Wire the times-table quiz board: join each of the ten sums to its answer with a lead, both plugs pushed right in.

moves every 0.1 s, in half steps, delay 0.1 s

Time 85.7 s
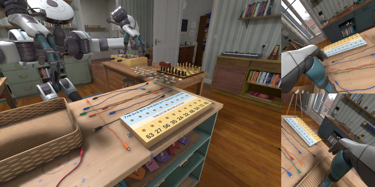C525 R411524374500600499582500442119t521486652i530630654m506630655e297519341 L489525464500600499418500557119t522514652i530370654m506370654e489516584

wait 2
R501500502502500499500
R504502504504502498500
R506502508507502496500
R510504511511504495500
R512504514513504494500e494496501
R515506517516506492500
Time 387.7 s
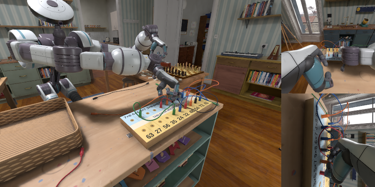C525 R534579396476564427595501469000t523546633i527570635m509554586e418524399 L528539476474588460416499554011t524464634i526419635m509446593e477543605

R499524498m500500496
R500532500m500500496
R498538501m500500496
R498534501
Rt503513494m500501498
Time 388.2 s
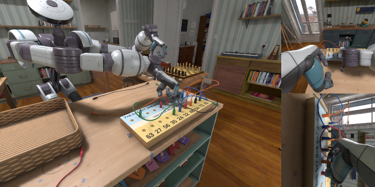C525 R534581396477565427595499469000t523547632i530570635m509554580e417526399 L528538476474588460416500554011t524464634i526419635m509446593e477543605

hold
Rm500502499
hold
hold
R498532501
R496532500
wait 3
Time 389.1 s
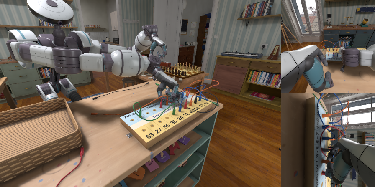C525 R533581396477565428595499469000t522547631i530571635m509556578e417526399 L528538476474588460416500554011t524464634i526419635m509446593e477543605

Le500490504
Le498474514
Le496460520
Le496458520
Le495458521
Le495462518
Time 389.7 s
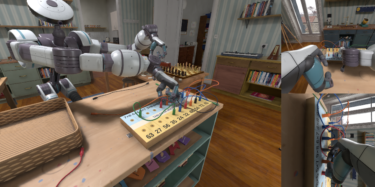C525 R533581396477565428595499469000t522547631i530571635m509556578e417526399 L528538476474588460416499555011t524464634i526419635m509446593e476535609

Le497462513
Le495468513
L505504497e496464511
Le496466511
Le495468512
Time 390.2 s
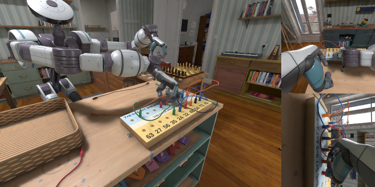C525 R533581396477565428595499469000t522547631i530571635m509556578e417526399 L528538476474588460416500555011t524464634i526419635m509446593e475526612

Le495472509
Le495470509
Le495472509
Le496474506
Le497474504
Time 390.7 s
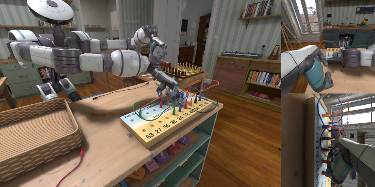C525 R533581396477565428595499469000t522547631i530571635m509556578e417526399 L528538476474588460416500554011t524464634i526419635m509446593e474519614

Le497476504
L504504498e497476504
Le495474507
Le497472504
Le498474501
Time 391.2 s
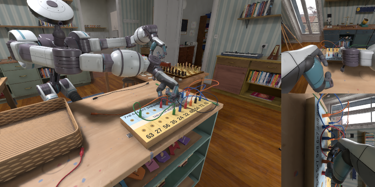C525 R533581396477565428595499469000t522547631i530571635m509556578e417526399 L528538476474588460416500554011t524464634i526419635m509446593e473513615

Le499478503
hold
hold
hold
hold
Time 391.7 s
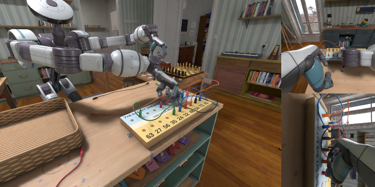C525 R533581396477565428595499469000t522547631i530571635m509556578e417526399 L528538476474588460416500554011t524464634i526419635m509446593e473510615

R498524501t504512495
R499518498t503507497i499490495m500499503
R501510497t503497500i498500498m500498509
R501506497t502490501i497508500m500499509
R501504497t502489502i498511502m500500508
R500500500t501490502i497511502m500500507
